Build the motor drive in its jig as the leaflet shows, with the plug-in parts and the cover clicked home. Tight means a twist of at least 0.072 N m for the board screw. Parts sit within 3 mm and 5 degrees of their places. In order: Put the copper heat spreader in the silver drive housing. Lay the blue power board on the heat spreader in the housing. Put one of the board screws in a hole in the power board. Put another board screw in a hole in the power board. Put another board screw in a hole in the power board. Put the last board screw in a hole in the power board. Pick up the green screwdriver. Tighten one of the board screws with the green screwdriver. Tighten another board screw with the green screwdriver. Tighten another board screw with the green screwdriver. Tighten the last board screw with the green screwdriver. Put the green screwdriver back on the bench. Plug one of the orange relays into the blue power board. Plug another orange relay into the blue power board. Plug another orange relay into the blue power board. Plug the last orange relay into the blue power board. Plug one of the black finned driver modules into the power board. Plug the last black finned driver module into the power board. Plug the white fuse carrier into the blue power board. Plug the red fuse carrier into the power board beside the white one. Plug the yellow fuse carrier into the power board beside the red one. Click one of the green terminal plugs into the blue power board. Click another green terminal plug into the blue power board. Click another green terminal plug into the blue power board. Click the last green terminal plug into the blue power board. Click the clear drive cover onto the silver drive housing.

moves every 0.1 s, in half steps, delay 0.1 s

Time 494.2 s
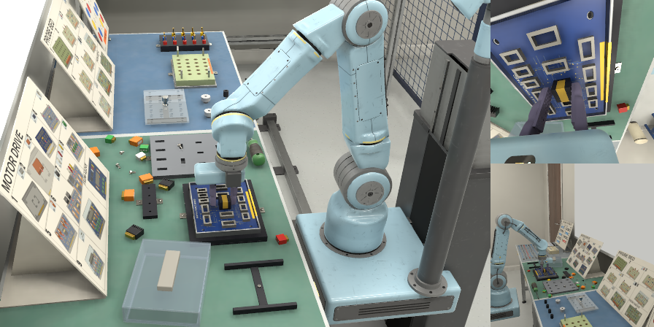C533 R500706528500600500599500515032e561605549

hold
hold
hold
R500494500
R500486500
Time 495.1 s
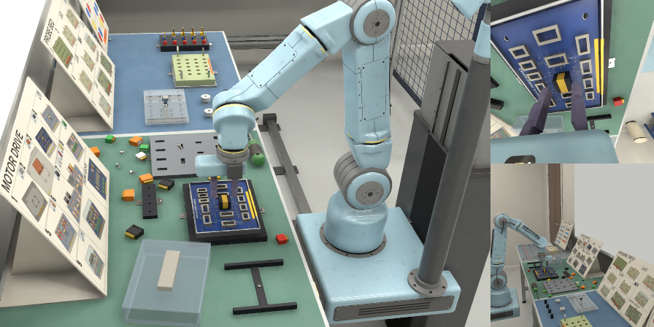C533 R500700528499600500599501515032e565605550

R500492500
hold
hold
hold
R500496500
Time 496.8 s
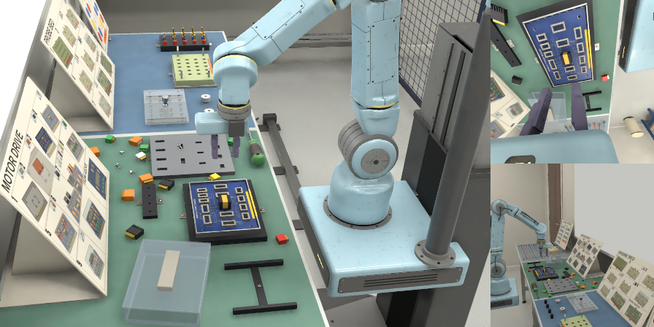C533 R500674528500600500599500515032e567582550

hold
hold
hold
hold
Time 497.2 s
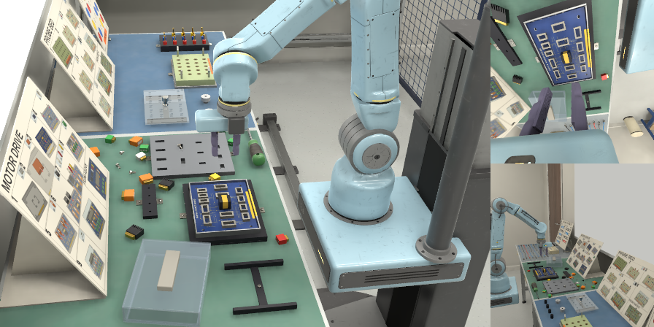C533 R500674528500600500599500515032e566579550

R495500504500504500500
R488504507502512499500
R471512519508530499500
R454518530515548500500
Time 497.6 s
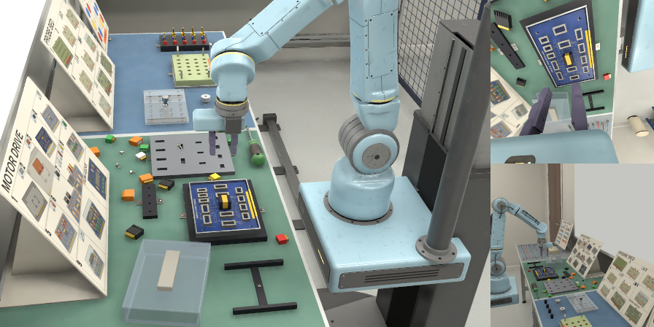C533 R498674529500600501600500508032e565579550

R440526542519562499500
R433528547520570496481
R428530547518574492500
R430530546520576490500
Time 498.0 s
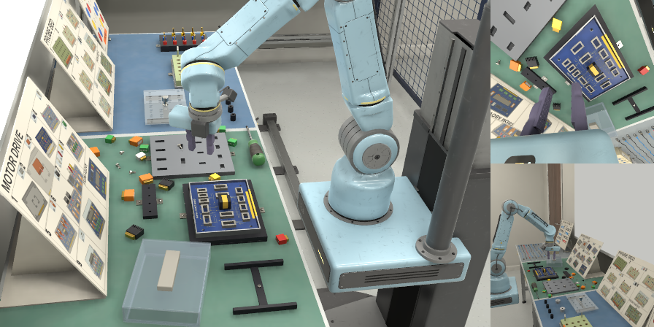C533 R487679537505599512594500467032e550583548

R428530547519576488500
R430530546516576487500
R434530545513574484500
R431530544511574480500
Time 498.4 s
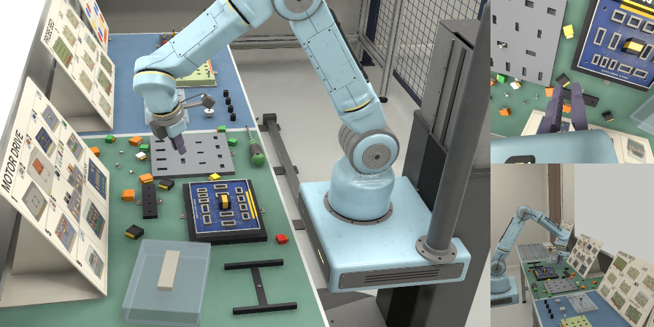C533 R470686549525595516554500416013e528592546

R431528542507574480500
R432528539504576479500
R432530539502576478500
R429530538498574479500
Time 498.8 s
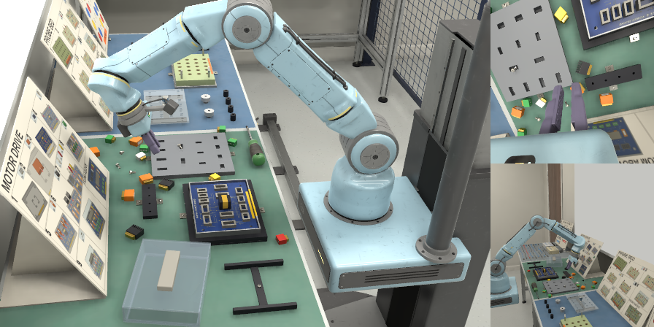C533 R455692558546589500499500400013e506608549

R427528539494576481500
R428528536492574482500
R429528534489572483500
R431526533488568486500
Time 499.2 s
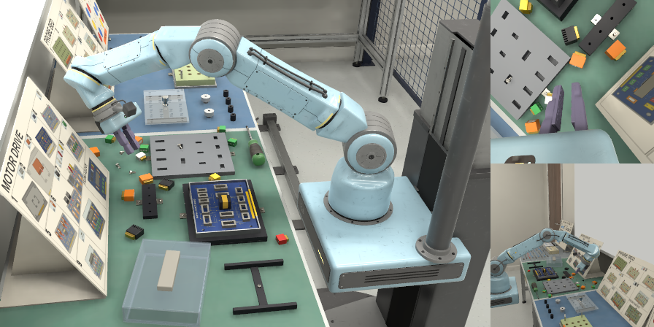C533 R441698565550582473452501412013e490629560

R448522526489552489500
R467516516491534495500
R483514507496516500500
R494516502
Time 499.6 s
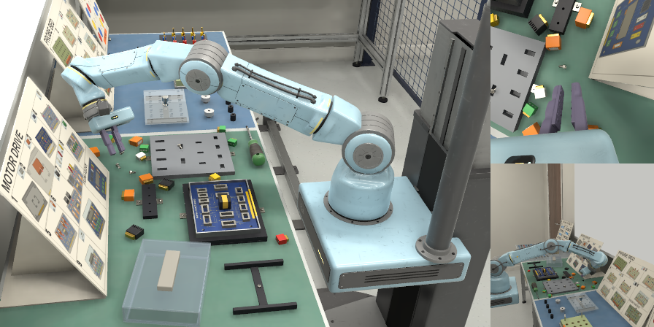C533 R429703571541575448421500439013e484646572

hold
R500504500500500500500
hold
hold
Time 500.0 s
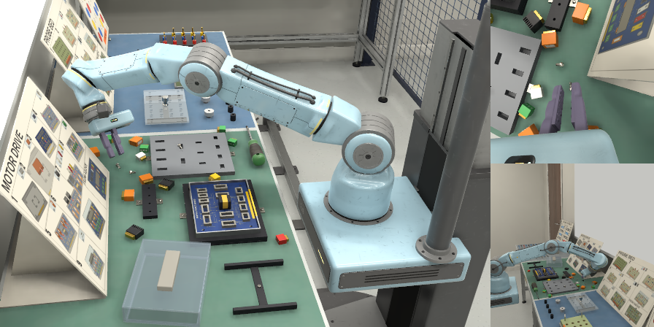C533 R429705571540575448420500439013e483647572

hold
R493504505500488500500
R489510509500478500500
R493522505500480500500
R501524497498486501500
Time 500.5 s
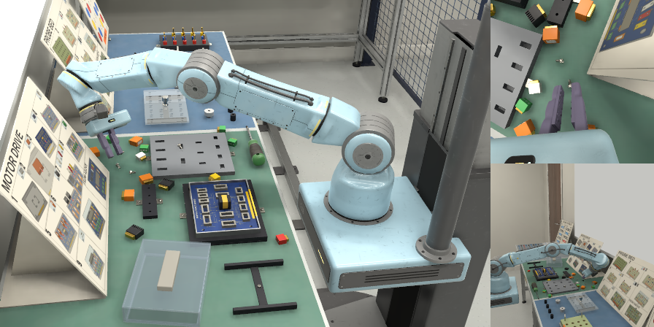C533 R428706572545575451426500433013e482653574

R506522493500492500500
R508520492
R507508495
R503504501
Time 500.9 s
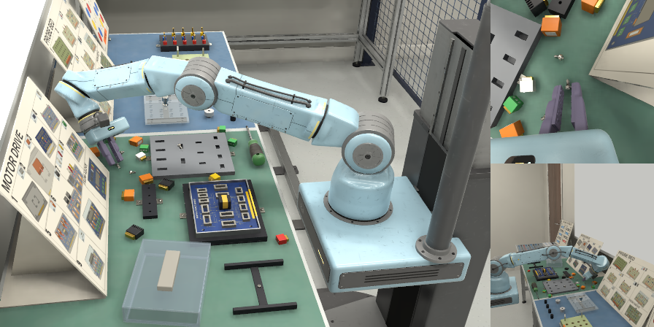C533 R429711571548575454431500428013e481656572

R501504502
R501506502
hold
hold
R500504500500500500487
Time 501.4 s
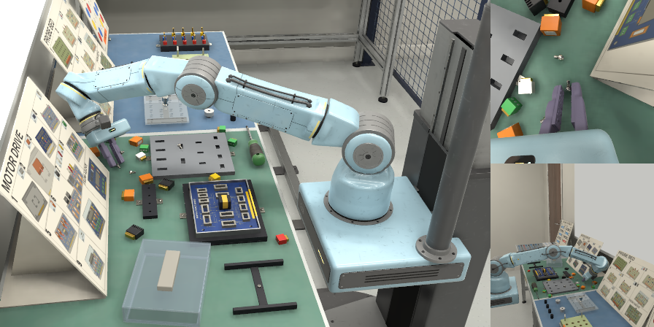C533 R429711571548575454430500428013e481655572

hold
hold
R500504500
hold
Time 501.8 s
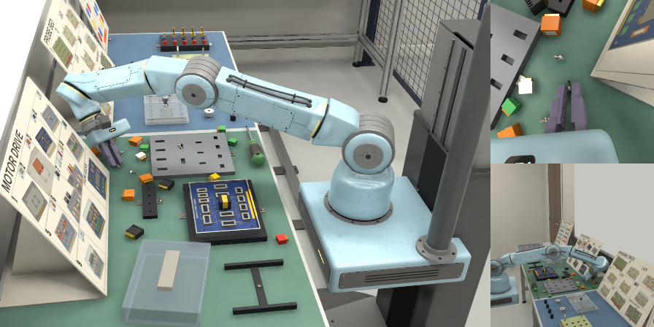C533 R429711571548575454430500428008e481655572

hold
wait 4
R500494500
R502484499
R506472498502502504500
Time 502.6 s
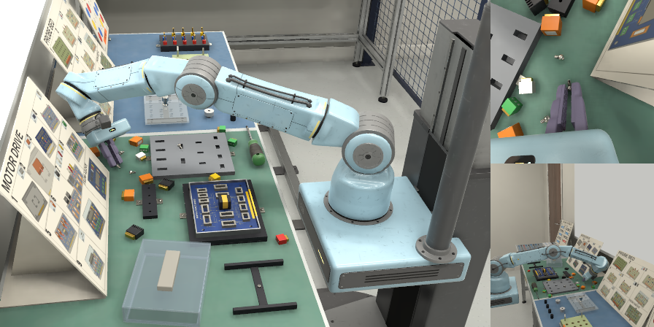C533 R429711571548575454430500428008e481655572

R510468494505502507500
R521478487512504512500
R529490481518506517500e532404441
R535494479520508518500
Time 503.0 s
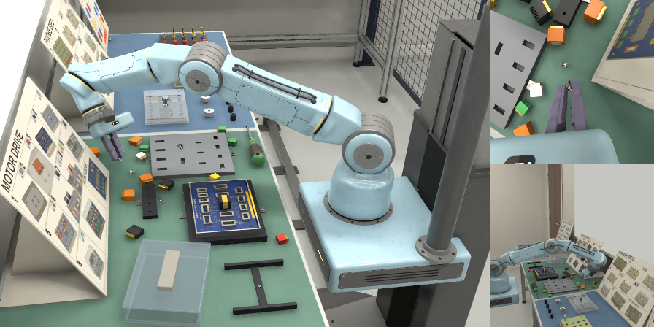C533 R432706570543579456429499429008e485642568

R537496478523508519500
R544494475527510523500
R549494471530510526500
R551496470532510526500
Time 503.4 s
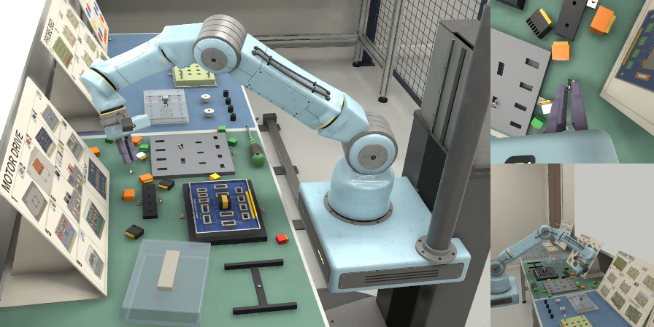C533 R440705565527591468424500435008e494622554

R555496471535512527500
R561492468540514529500
R564490467542514528500e591436428
R559492469540512524500e582450442
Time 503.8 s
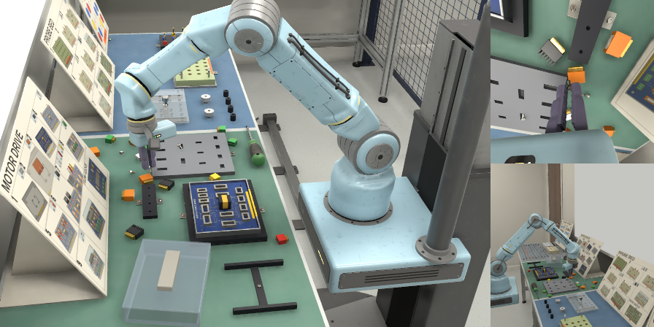C533 R452704558505600492419499442008e511606536

R552492474535512522500e571464447
R548494474532510519500e562478442
R548494474533510517500e559488432
R546492475533510517500e557498424
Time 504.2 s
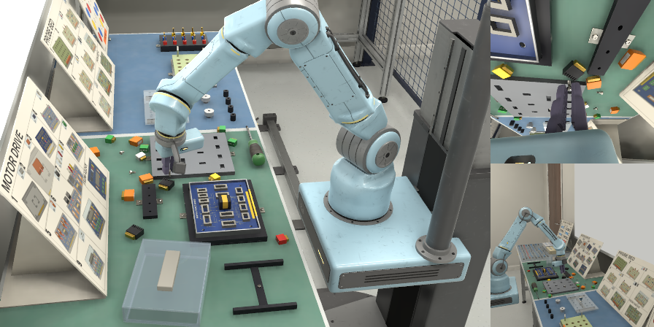C533 R464702551488597519413499450008e528597524

R543492478532510515500e557508418
R543492478530510516500e559518413
R541494479528508515500e555526412
R532502483524506510500e540532423
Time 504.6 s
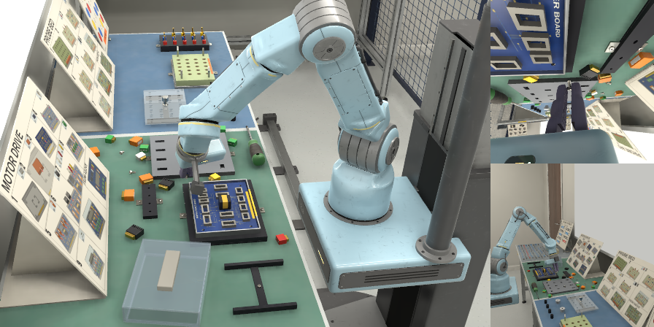C533 R473700547480590540410500456008e540598507

R521512489516506507500
R509518496508504503500
R503516501
R500510500
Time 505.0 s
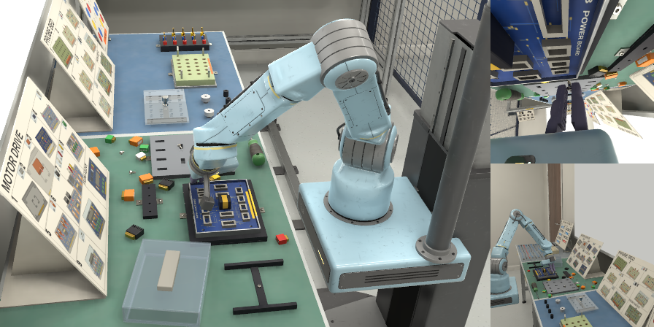C533 R479702543476581553408499460008e546604494

hold
hold
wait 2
R499502498
R499506498
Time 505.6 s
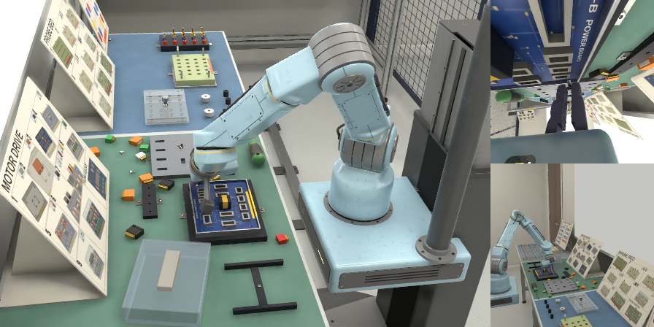C533 R479703543476581553408499460008e545605494

R498508501
R500508500
R500508500
R500508500
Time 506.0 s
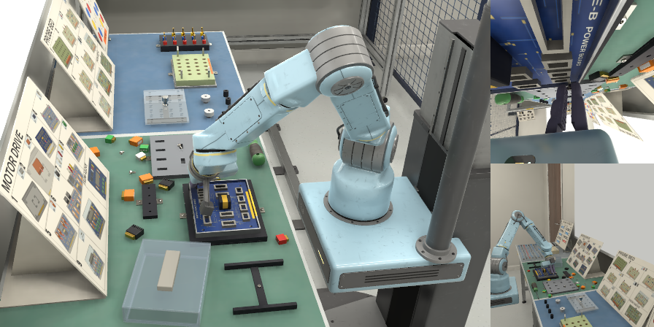C533 R479705543476581553408499460008e544606493

R500506500
R500504500
hold
hold
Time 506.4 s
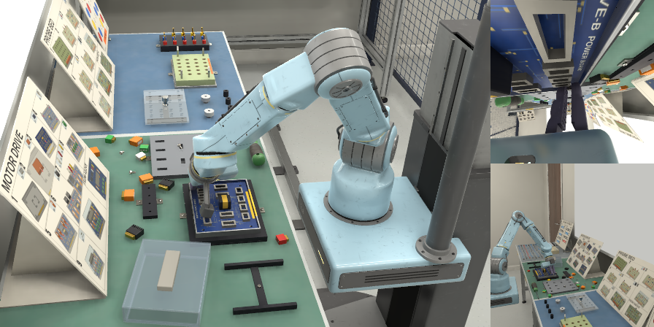C533 R479706543476581553408499460008e544606492

R500500500500498500510
R500500500500498500505
hold
hold
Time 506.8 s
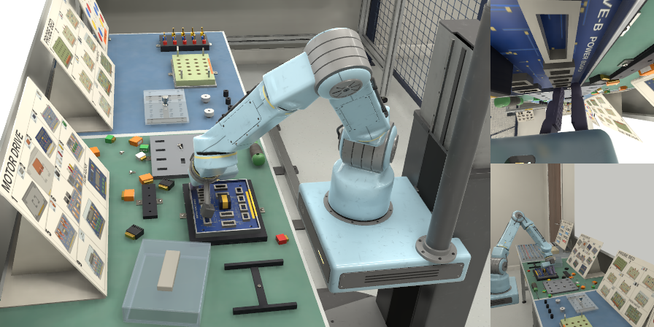C533 R479706543476581553409499459013e544606492

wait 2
R500494500
R498486501
R496476502497496499500
R489474505494490496500
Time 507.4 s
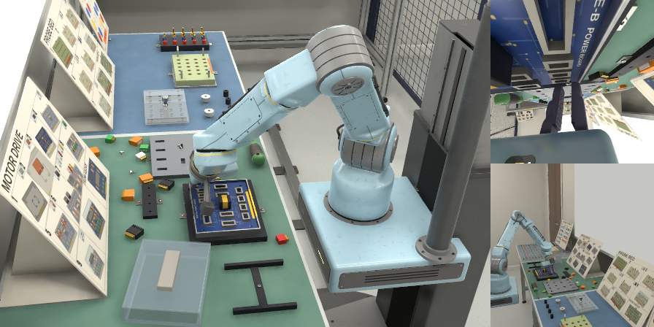C533 R479705543476581553409499459013e544605493

R474482511488476492500
R458494513482462488500
R457500516479460485500e457464600
R460500514481462486500e461474590
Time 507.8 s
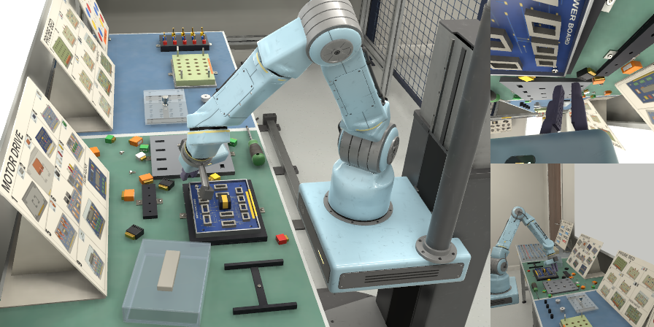C533 R474701545472587541417500444013e541597507

R463500511484464487500e465482584
R462500513485462485504e463488583
R463500515485460480500e462496574
R463498515485460480500e460504566
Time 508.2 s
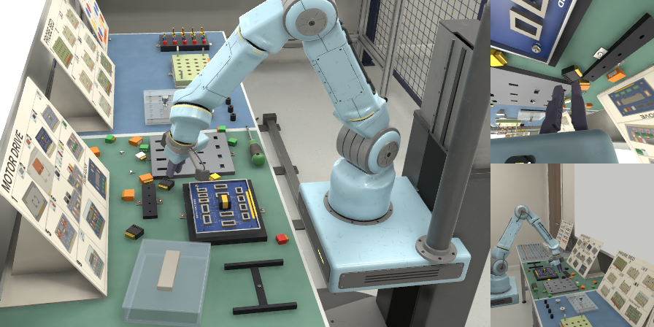C533 R464701549475595520439501421016e533593526

R459500517486456478500e455512564
R454500519489450472500
R449500523489446468500
R444500527492440464500
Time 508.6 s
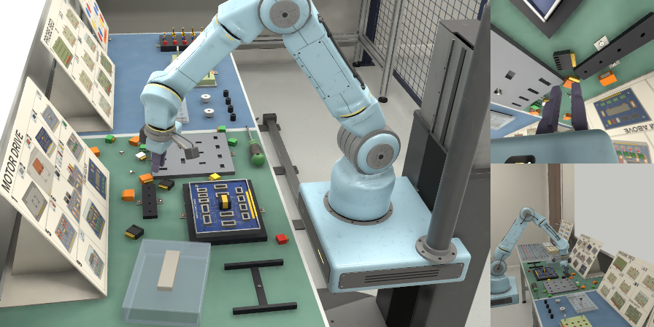C533 R455701553489599505470501405017e523596540

R441500531495436463500
R446500531500438463500
R450500531503442464497
R462502522505458474500
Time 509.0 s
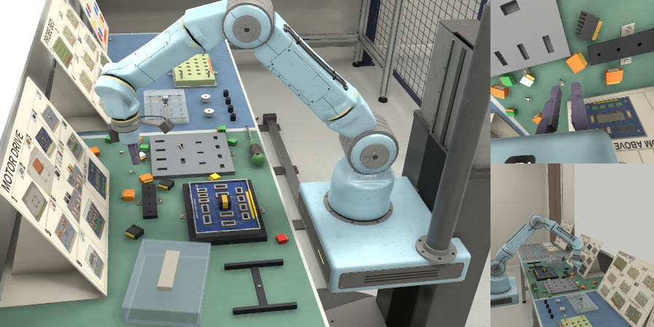C533 R443701560516599504516501401017e506608549

R474504515504472483500
R488510507501486493500
R497514503501496497500
R500510500
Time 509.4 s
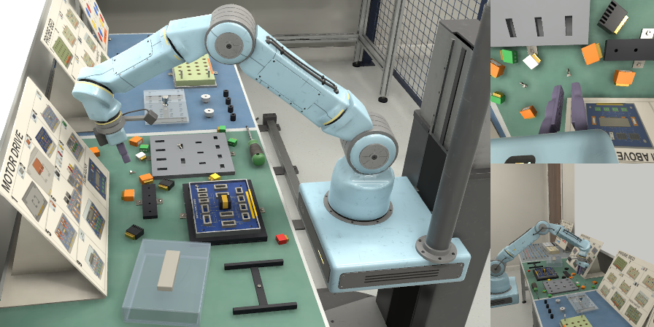C533 R438702563526596509534500406014e498617551

hold
hold
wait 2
R502510499500498500500
R503522501501496502500
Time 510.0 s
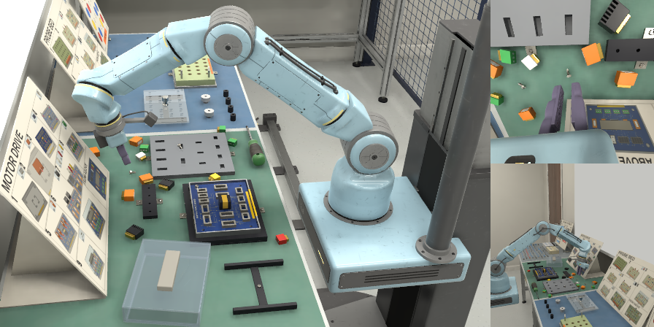C533 R438703563526596510534500406014e497618550

R504530500
R507532501
R506530504
R504524505
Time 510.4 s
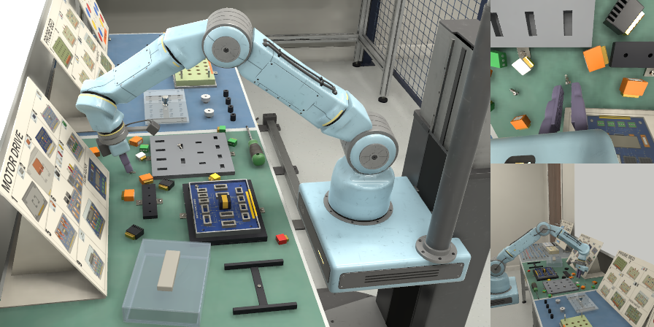C533 R439709563525596510535501406014e496619550

R501512502
R499504503
R499502503
R500504500
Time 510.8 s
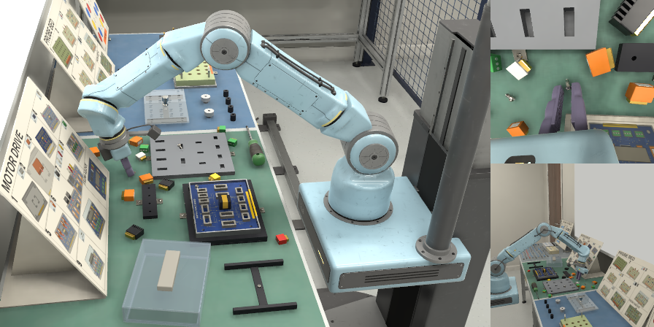C533 R439712564525596510535501406014e496620551

hold
hold
R500502500499500498486
hold
hold
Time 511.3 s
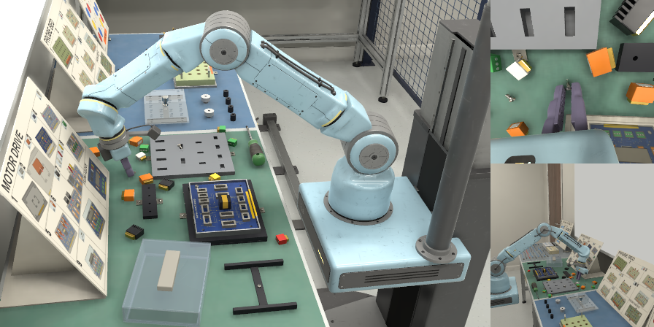C533 R439712564526596510535501406009e495621551

hold
hold
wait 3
R500492500
R502482499500498500500
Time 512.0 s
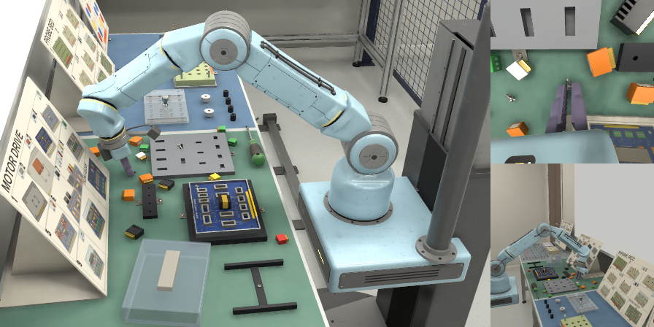C533 R439712564526596510535501406008e495621551

R509472501500492500500
R521470504500484500500
R547478513500464500500
R571488520500442500500
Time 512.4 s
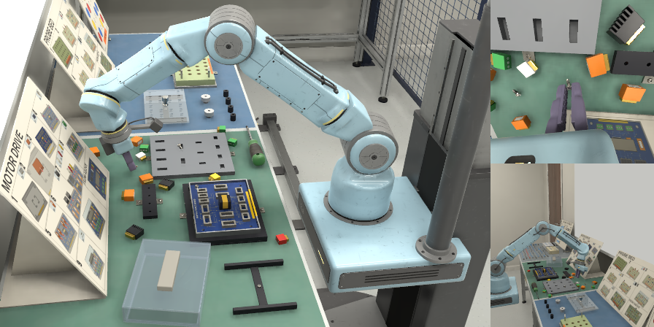C533 R441707564525596512541501409008e499617551

R587492522500430500500
R589494522500428500500
R571496516500442500500
R550500510500460500500
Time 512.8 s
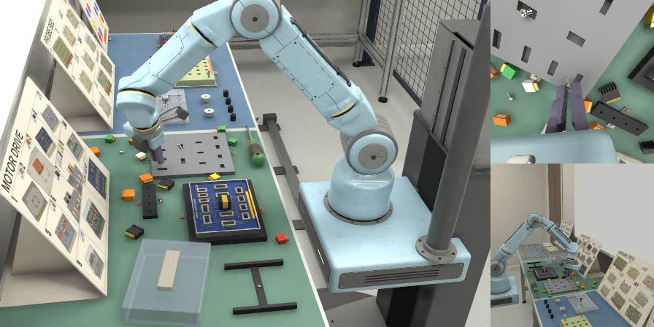C533 R456705568518596521575500434008e512603553

R525510507500480500500
R508516503500494500500
R500516500
R500512500
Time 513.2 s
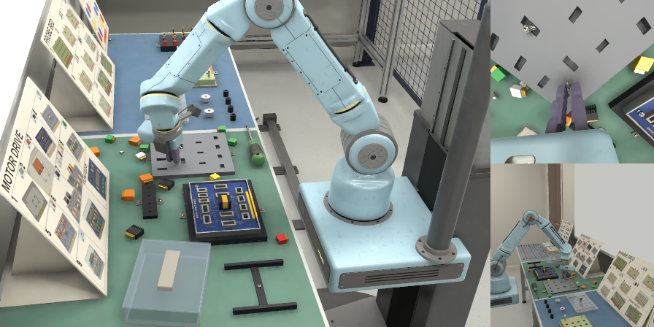C533 R466707570512596525590500455008e516599554

R500510500
R500510500
R500506500
hold
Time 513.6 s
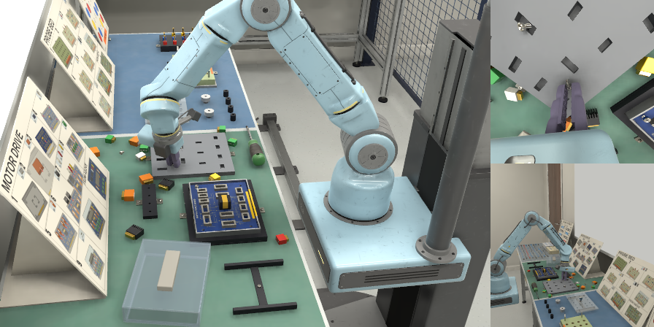C533 R466709570512596525589501455008e515600554

hold
R500502500500500500510
R500502500500500500506
hold
hold
